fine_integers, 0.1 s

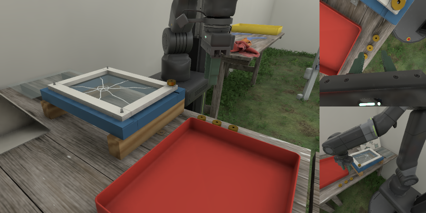R 389 305 151, 0 0 -100, -81 -59 0, 40. Base. Camera 904 496 336, -73 -51 -46, -58 82 1
38892,30511,15113,28008,-14189,-56,4002,0,0,0

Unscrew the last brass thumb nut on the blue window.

39247,26216,15160,24009,-20230,-58,4002,1,9,2
